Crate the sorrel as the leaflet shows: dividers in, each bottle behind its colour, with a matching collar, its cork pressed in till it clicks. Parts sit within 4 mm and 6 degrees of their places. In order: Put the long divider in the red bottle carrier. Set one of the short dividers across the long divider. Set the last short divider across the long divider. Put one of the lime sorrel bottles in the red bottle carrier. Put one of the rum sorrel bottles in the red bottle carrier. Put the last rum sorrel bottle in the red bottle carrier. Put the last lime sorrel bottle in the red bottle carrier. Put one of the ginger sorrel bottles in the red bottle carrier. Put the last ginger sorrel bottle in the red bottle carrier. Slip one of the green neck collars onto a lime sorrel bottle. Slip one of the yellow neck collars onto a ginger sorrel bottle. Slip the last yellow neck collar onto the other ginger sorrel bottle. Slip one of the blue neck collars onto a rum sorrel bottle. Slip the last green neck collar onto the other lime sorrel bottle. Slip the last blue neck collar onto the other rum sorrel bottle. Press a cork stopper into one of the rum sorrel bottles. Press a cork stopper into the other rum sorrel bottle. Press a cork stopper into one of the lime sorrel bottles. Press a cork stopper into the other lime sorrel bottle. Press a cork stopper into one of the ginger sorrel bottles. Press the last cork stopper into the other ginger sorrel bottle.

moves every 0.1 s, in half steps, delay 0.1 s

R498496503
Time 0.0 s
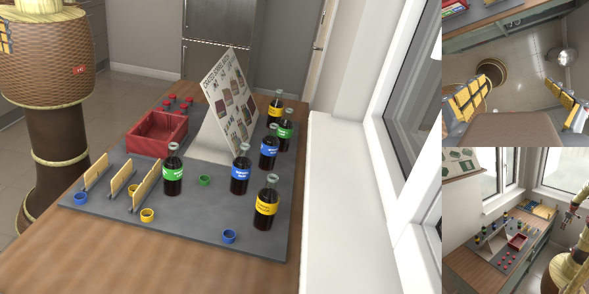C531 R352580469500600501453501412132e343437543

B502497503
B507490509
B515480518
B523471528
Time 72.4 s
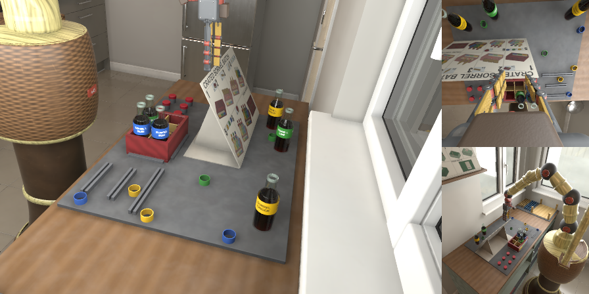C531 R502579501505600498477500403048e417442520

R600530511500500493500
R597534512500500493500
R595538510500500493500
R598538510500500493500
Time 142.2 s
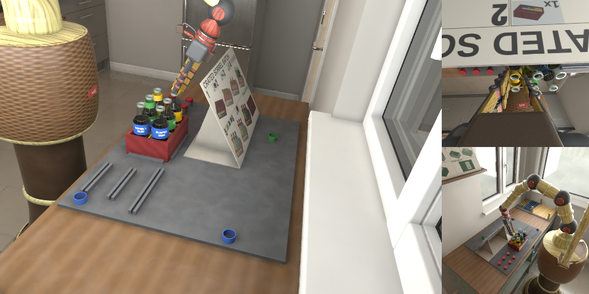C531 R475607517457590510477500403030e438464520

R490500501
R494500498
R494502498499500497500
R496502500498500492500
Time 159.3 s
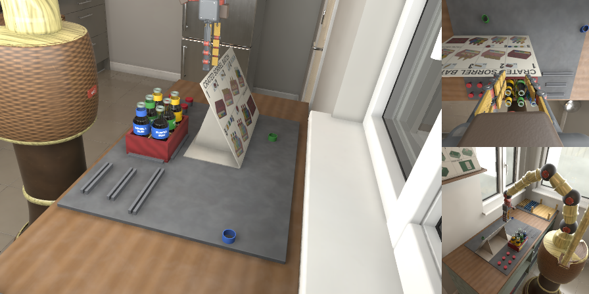C531 R501580503502600499480500402048e419445521

R581568525500498496500
R576574526500498493500
R572578529500498493500
R572580529499496494500
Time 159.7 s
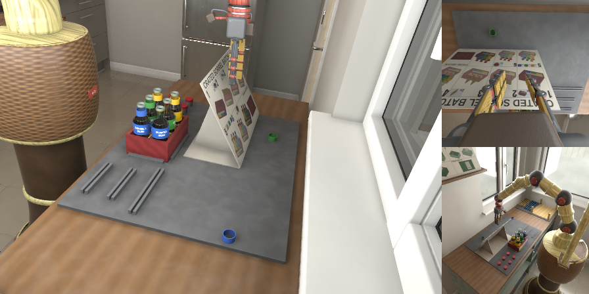C531 R521593509503600499482500402048e435458522

R572580529499496494500
R570582528
R570582528502498494500
R568582527502498494500
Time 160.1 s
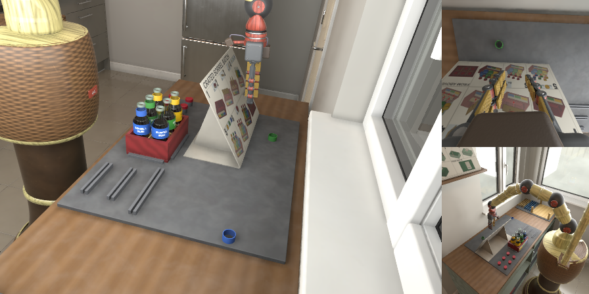C531 R537611515505600498484499401048e450476525

R568582527500498493500
R567580528
R566580527500498496500
R559574523500496496500
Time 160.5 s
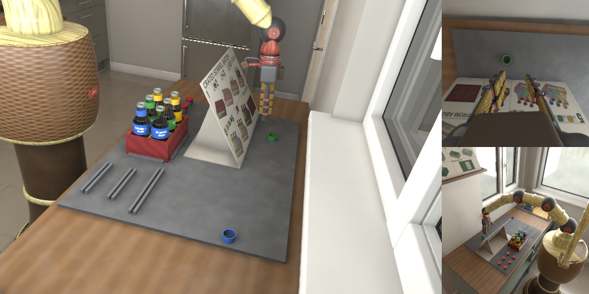C531 R554631522507600498485499401048e463504528

R538560515
R517540506
R503516499
R497500498500500496500
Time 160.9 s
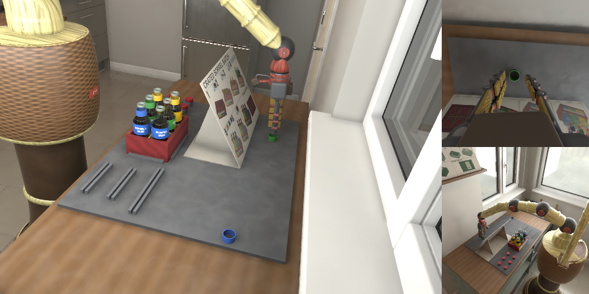C531 R562643526508600498487499401048e466516530

hold
hold
hold
hold
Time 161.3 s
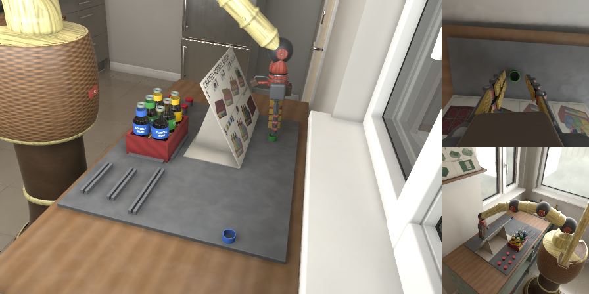C531 R562643526509600499487500401048e466516530

R498496496
R496496495
hold
hold
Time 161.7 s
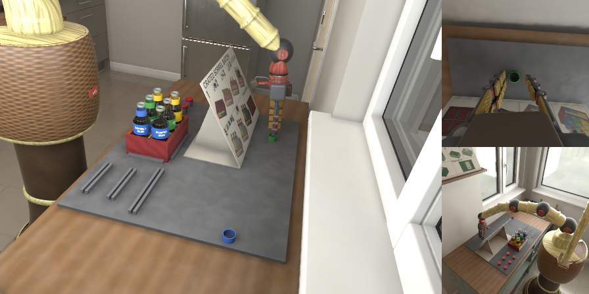C531 R562643525509600499487500401048e466516529

hold
R497506501
R496516502
R494526501
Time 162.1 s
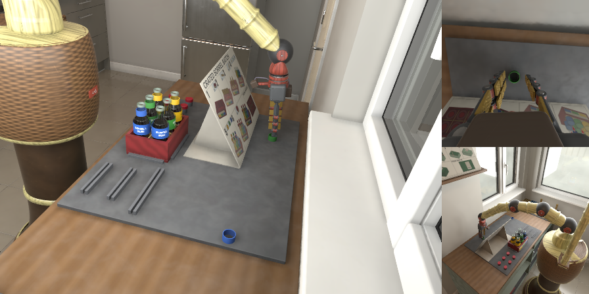C531 R562645525509600499487500401048e466517530

R497526501501500498477
R496522500
R497510498
R497500498
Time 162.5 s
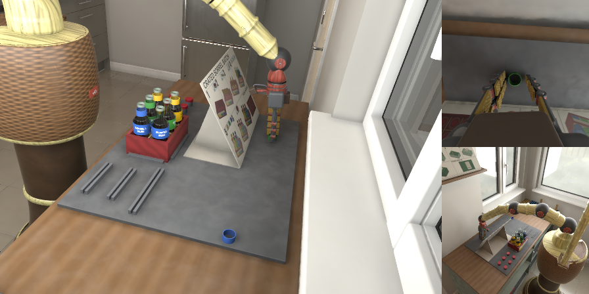C531 R562650526510600499487500401048e467521530

R497498498
hold
hold
hold
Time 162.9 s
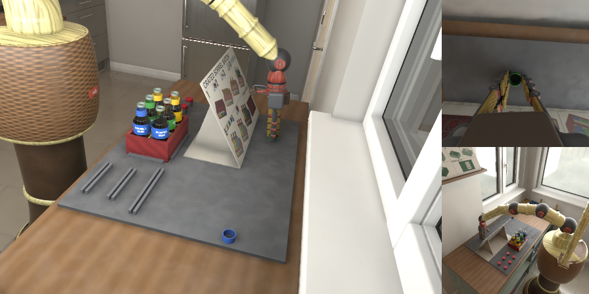C531 R562651526510600499487500401030e467522530

R496496500500500500495
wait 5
R497494498
hold
R496494500
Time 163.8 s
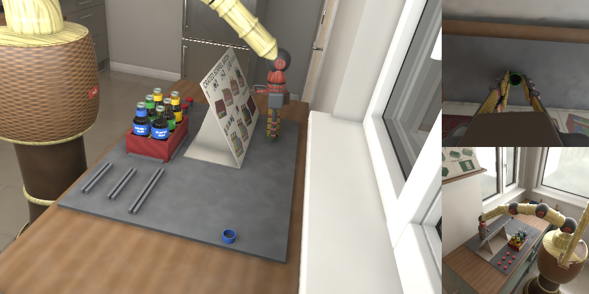C531 R562651526510600499487500401030e467522530

hold
hold
R493478496
R487460494499500502500
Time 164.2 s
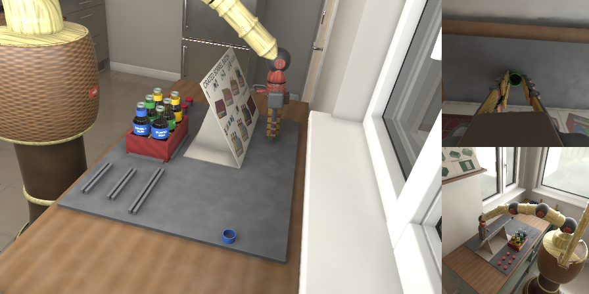C531 R562650526510600499487500401030e467522530

R471434489500502504500
R450424485502502508500
R441410481502502511500
R433406479501502513500
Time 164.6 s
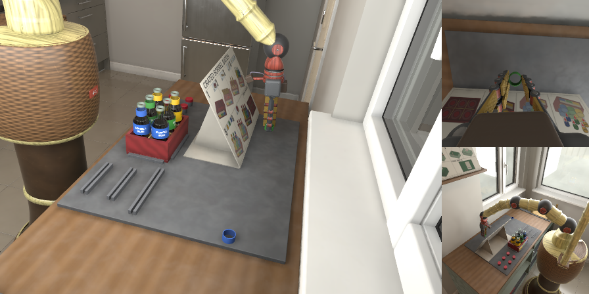C531 R555637524507600499486500401030e464508529

R430406479501502513500
R430408479502502515500
R430408479502504515500
R428406478502504515500
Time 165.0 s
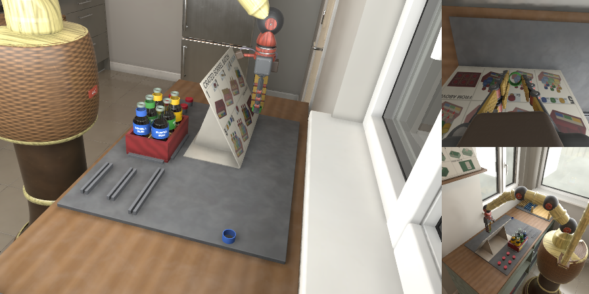C531 R541618520499600500484500401030e457488526

R427406480504502517500
R427408480504502517500
R426410479502502515500
R423410480502502515500
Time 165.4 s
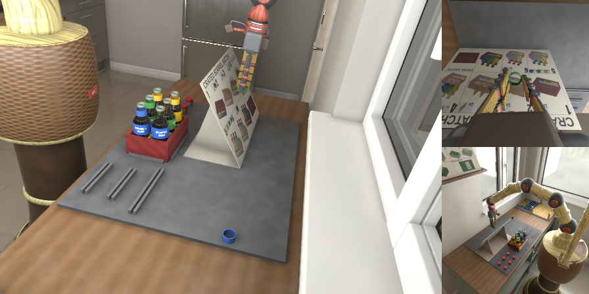C531 R526599516489599502482500402030e447471524

R420412480503504518500
R416418480503504518500
R408434477504502517500
R400456475502502515500
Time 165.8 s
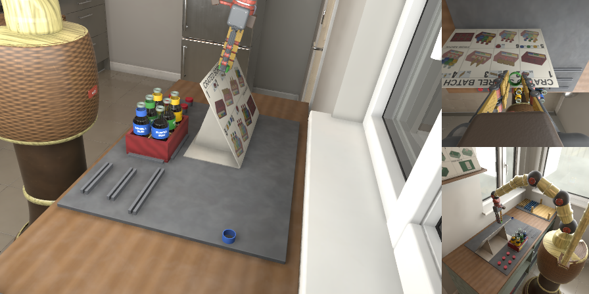C531 R509581512479598504480500402030e437457522

R397494473502502515500
R399528472503502514500
R411558472503502514500
R421574471501502513500
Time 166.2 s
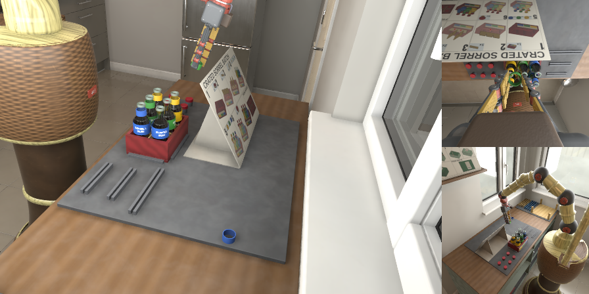C531 R486585506469595507478501402030e428451518

R431582475501502513500
R440580479502502508500
R459564486501502506500
R477542492
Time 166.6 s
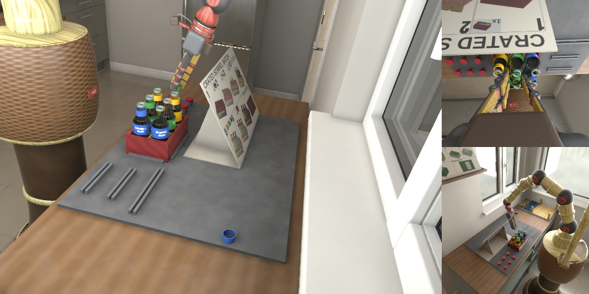C531 R474600502463592509477501403030e431457514

R489518498
R494504501
R499496502500500500500
hold
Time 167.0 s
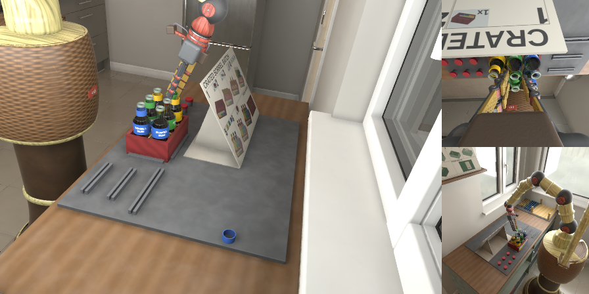C531 R473604501462592509477500403030e433460513

hold
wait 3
R498498499
hold
hold
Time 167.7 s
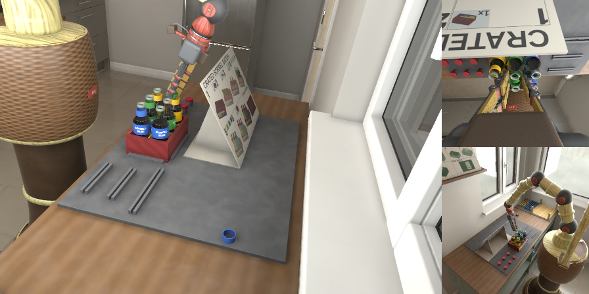C531 R473604501462592510477500403030e433460513

hold
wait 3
R494498501
R492502502
R492504502501500503500
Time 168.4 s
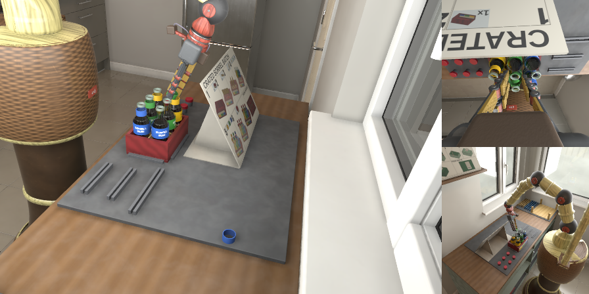C531 R472605501462592510477500403030e433460513

R492506502
R492506502
R490506501
R493504500
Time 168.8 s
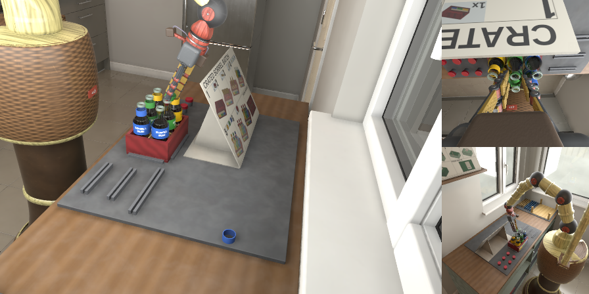C531 R471607502461591510477500403030e434461513

R493502500
R492502502
R492500502
R493500500
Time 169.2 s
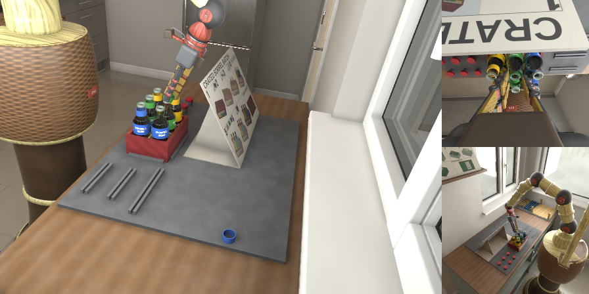C531 R470608502461591510477500403030e434461513

R493502500499500494500
R493502500498500489500
R492498502494500480500
R489496502493500470500
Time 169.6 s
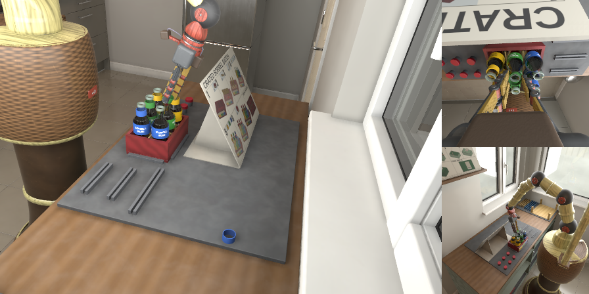C531 R469609502466594508477500403030e432460513

R489496502492498464500
R487498501492500464500
R490500501493500467500
R493504500493500470500
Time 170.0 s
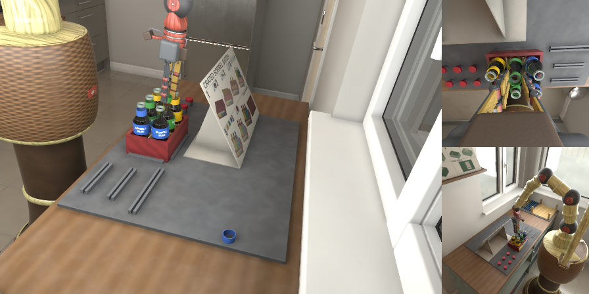C531 R467609503491600502477500403030e421451516

R496506500493500477500
R496506500496500483500
R497508501498500492500
R498508499
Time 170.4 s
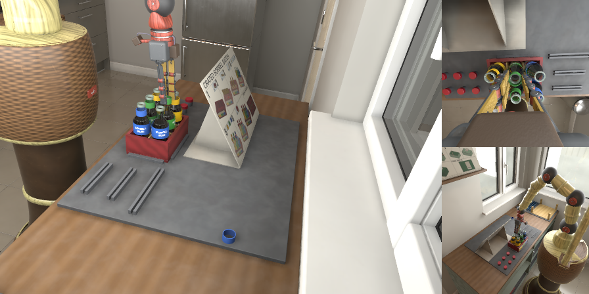C531 R466611503507600498477500403030e414449517

R498510499
R498510499
R496508500
R496508500
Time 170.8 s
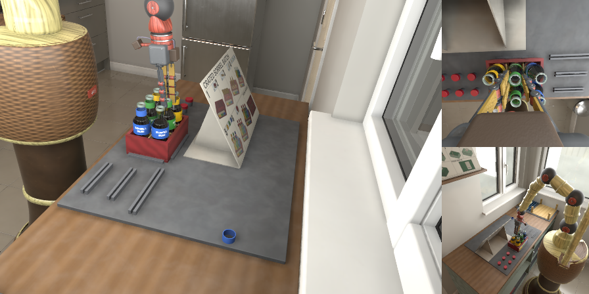C531 R467613503507600498477500403030e416450517

R498508499
R498510499
R498510499
R498506499
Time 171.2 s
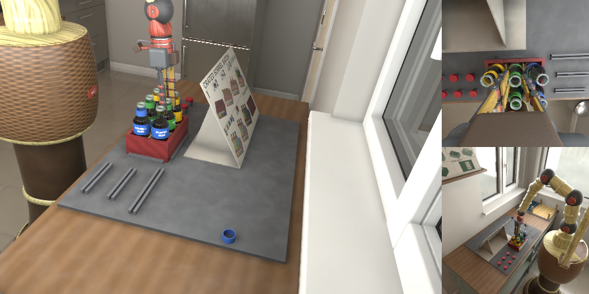C531 R467616503507600498477500403030e417452517

hold
hold
R497496501501500498515
hold
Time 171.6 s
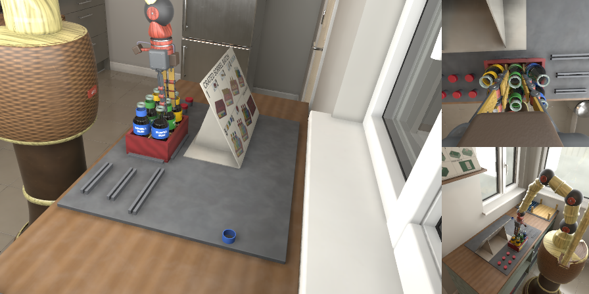C531 R467617503508600498477500403030e418453516

hold
hold
hold
hold
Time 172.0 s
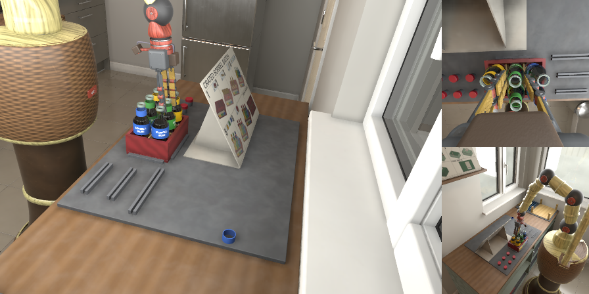C531 R467617503508600499477501403045e418453516

hold
R497484498
R497462498
R499444497
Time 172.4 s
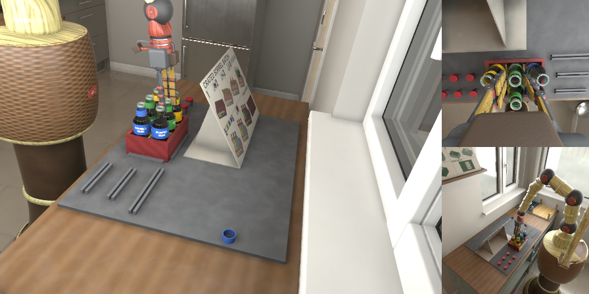C531 R467615503508600499477501403045e417452516

R500438493498500499503
R508450472498502499500
R523468441500504500500
R536490416500504500500
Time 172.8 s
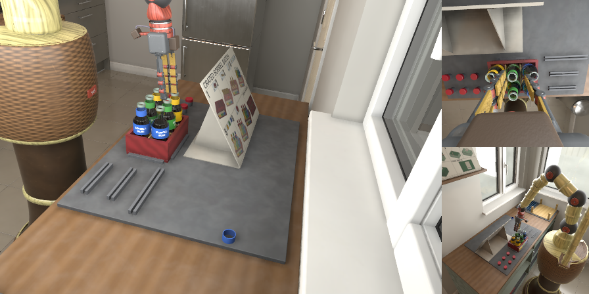C531 R468604499509600498476500403046e410445518

R541506401499504497500
R542514396499506497500
R542518396498506496500
R541522401498506496500
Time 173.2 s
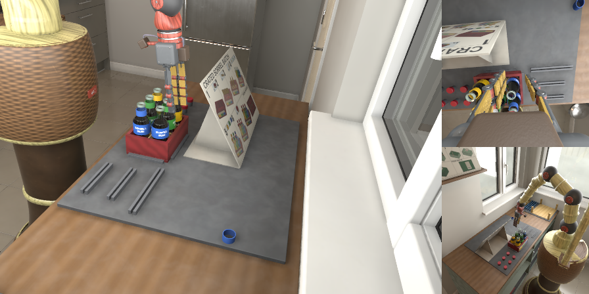C531 R478606478510600498473501404048e415450507

R544528405498506496500
R548536410496506495500
R550542413496506495500
R550544413496506495500
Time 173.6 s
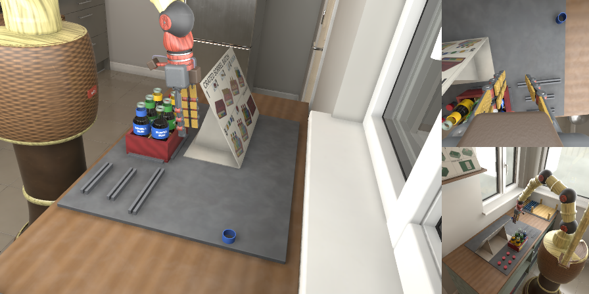C531 R488613458512599497469501405048e422460495

R549542411496506495500
R548540410496506495500
R548538410496506495500
R547538411496506495500
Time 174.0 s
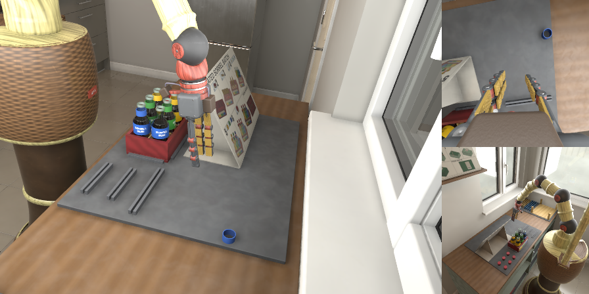C531 R500624435514599495464501407048e432478481

R547538411496506495500
R548538410496506495500
R547538411496504495500
R546538413496504495500
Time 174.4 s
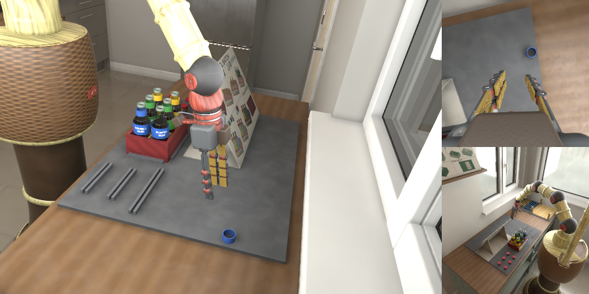C531 R509632418515599494461500408048e436491473

R543538416496504495500
R533536436498504496500
R519530462
R509518486498502496500
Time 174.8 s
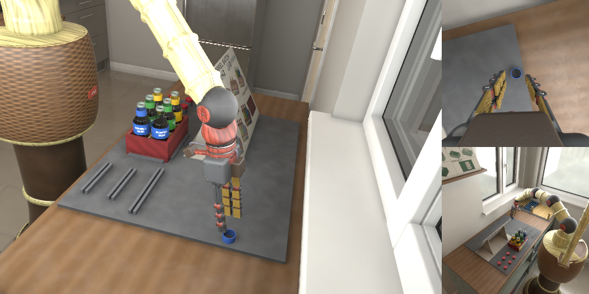C531 R517642401516598493458501409048e439513463

hold
R498496503
hold
R499498502
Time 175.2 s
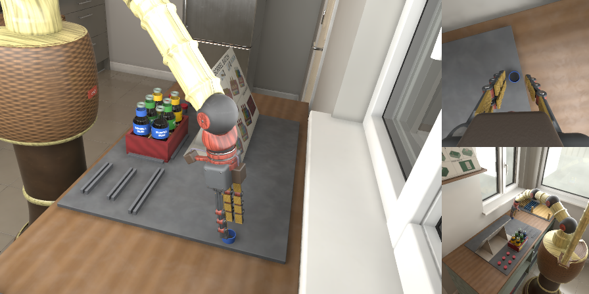C531 R518643400518598492458501409048e439514463

hold
hold
R500496504
R498496506
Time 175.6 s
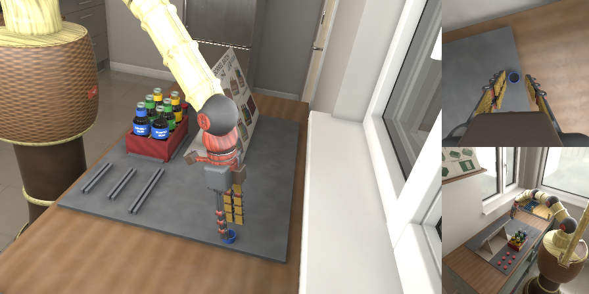C531 R518643400518598492458501409048e440515463

hold
hold
hold
R500504504
R500514507
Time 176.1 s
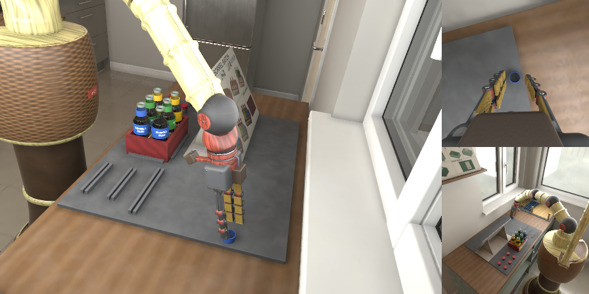C531 R518643401518598492458500409048e440515463

R499524509
R500526504498500499477
R498520503
R498512503
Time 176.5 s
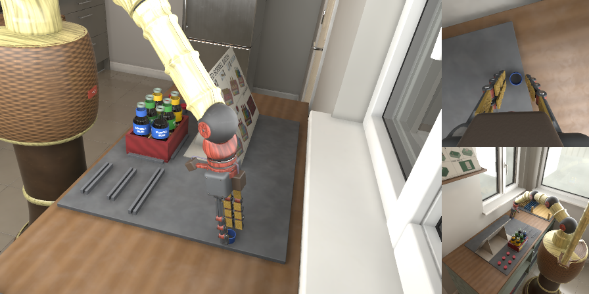C531 R518650401518598492458500409048e440520463

R498502503
hold
hold
Re502530501
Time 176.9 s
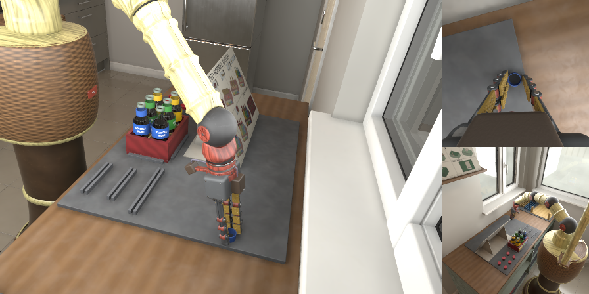C531 R518651402518598492458500409031e441520463

hold
hold
R499494502500500500495
hold
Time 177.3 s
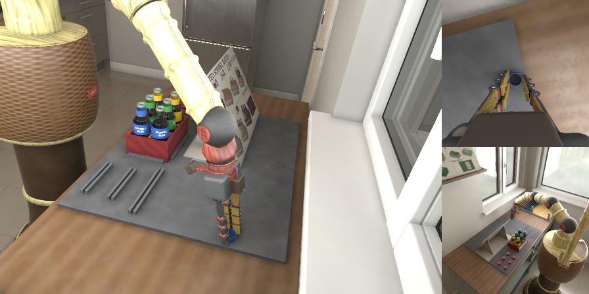C531 R518651402518598492458500409030e440521464

R497488505
R492474509
R484456525501498503500
R469448549505496508500
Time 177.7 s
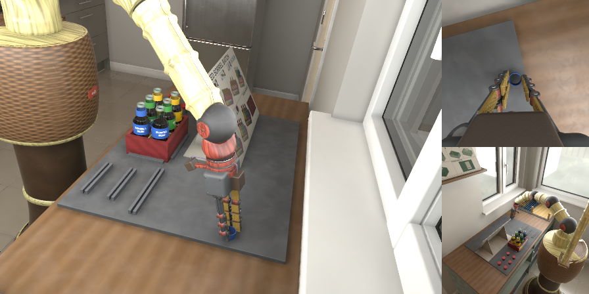C531 R518648402518598492458500409030e440518464

R458444570505496510500
R449444581506496513500
R447442585506494516500
R447444587508494517500
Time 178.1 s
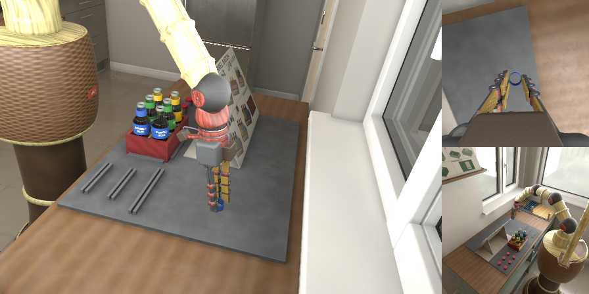C531 R507635419510599496462500408030e437496472

R445444586508494517500
R445444586508494517500
R445444586508492517500
R444442585507492519500
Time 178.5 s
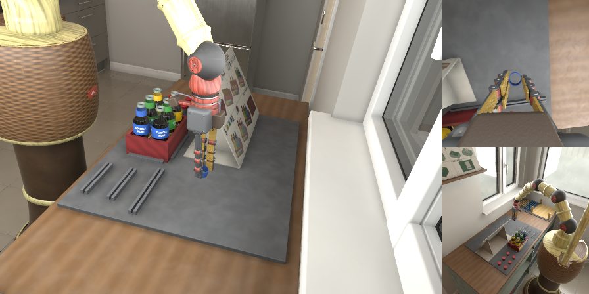C531 R496623437499600500466500406030e434481481

R444442585505494518500
R444442585505494518500
R447446587507494519500
R448454593507494519500
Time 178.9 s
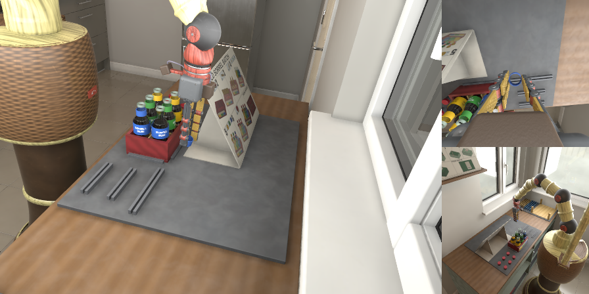C531 R486613453489599503470500405030e431470488

R448462597505494518500
R449466600506494516500
R451468597505494515500
R452472590505496515500
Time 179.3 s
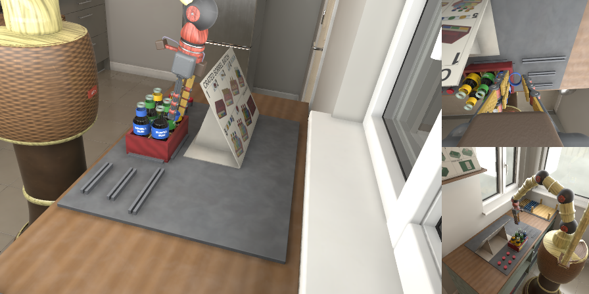C531 R476605473478597506475500403030e427461499

R462482575504498512500
R475498548505498508500
R488508523
R494506506
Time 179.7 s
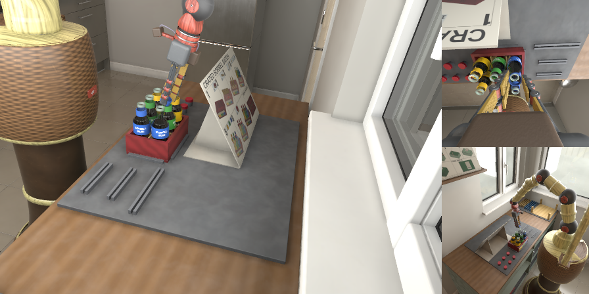C531 R469603487471595507477500403030e426457507

hold
hold
hold
hold
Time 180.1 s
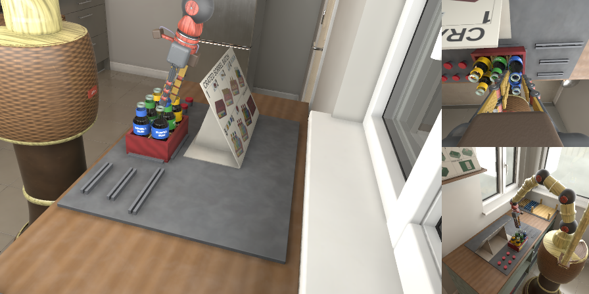C531 R469604487471595508477501403030e426457507

hold
hold
hold
R497496501
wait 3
R496498500
